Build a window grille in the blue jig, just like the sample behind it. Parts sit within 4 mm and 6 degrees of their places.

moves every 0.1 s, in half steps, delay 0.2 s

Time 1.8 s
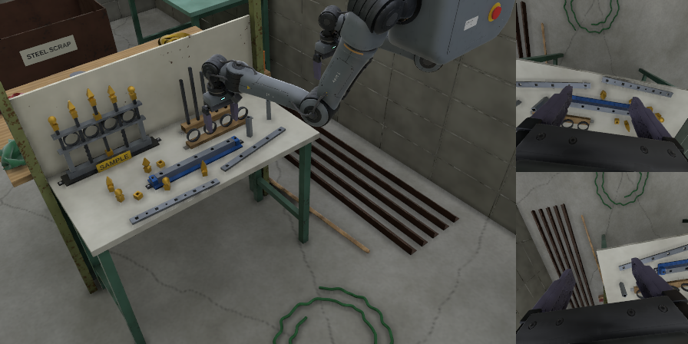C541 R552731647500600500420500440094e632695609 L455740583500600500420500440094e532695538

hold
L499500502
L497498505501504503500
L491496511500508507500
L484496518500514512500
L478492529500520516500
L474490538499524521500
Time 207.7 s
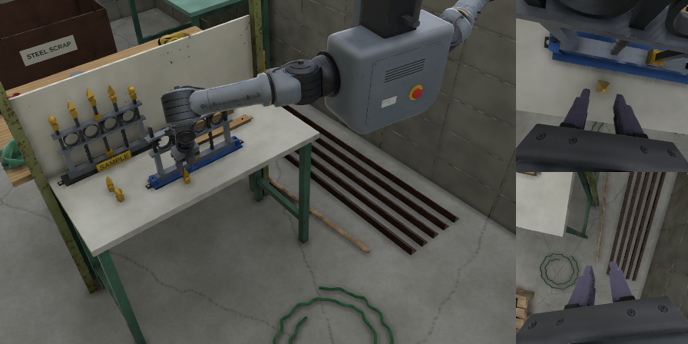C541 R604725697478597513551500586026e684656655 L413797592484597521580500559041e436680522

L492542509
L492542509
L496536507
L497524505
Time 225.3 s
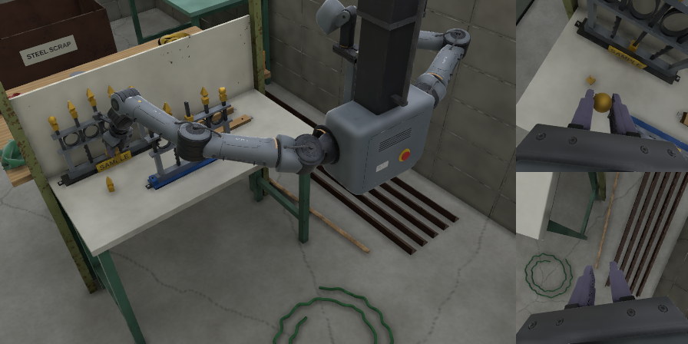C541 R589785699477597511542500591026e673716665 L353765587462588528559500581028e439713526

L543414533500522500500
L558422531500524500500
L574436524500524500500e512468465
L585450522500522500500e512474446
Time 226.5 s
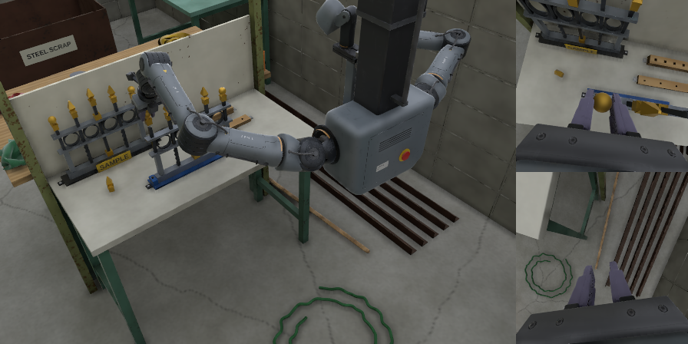C541 R589785699477597511542500591026e673716665 L385739600472588538580500560028e444700517

L500500500
L500508500498502499500
L498516499
L497518501
L500518500
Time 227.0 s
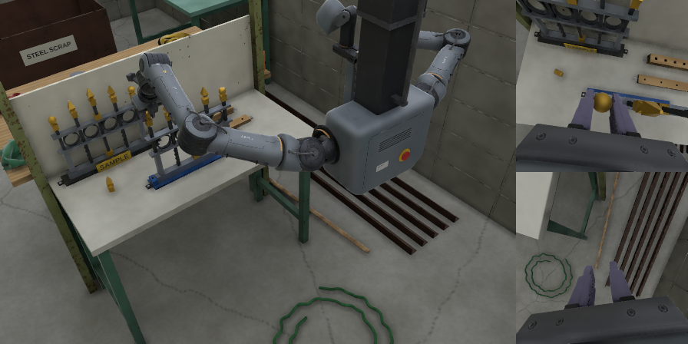C541 R589785699477597511542500591026e673716665 L386741600472589537581500559028e444700517

L500520500
L500520500
L500520500
L500516500
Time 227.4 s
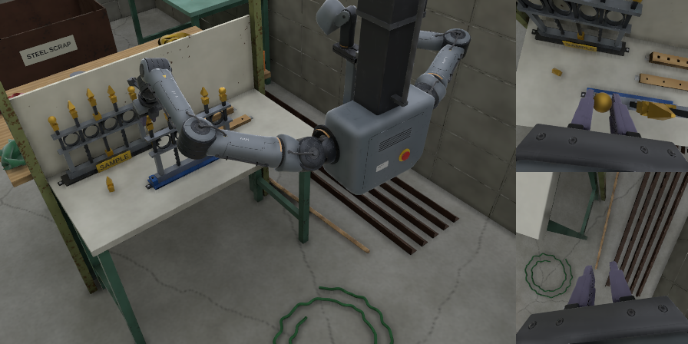C541 R589785699477597511542500591026e673716665 L385745600472589537581500559028e444703516

L500508500
hold
hold
L500502500500500500516
hold
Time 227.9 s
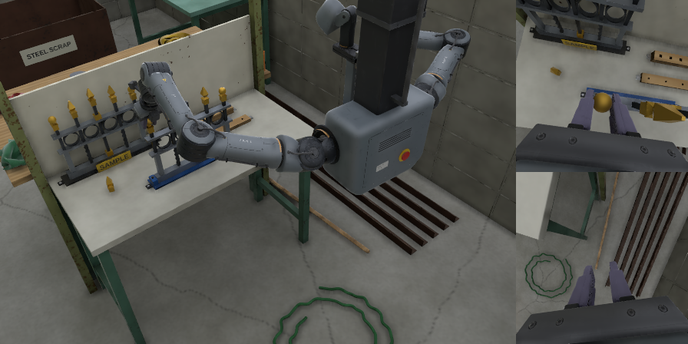C541 R589785699477597511542500591026e673716665 L385748600472589537581500559028e443704515

hold
hold
hold
hold
hold
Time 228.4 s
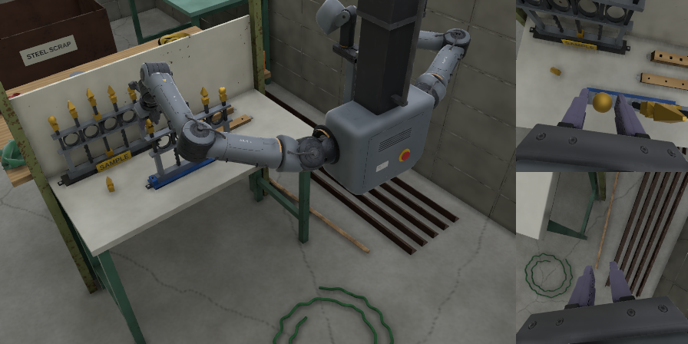C541 R589785699477597511542500591026e673716665 L385748600472589537581500559044e443705515

hold
L505478491503502502500
L507454481507504507500
L494446471514508511500
L478448463524514515500
L458466461527516517500
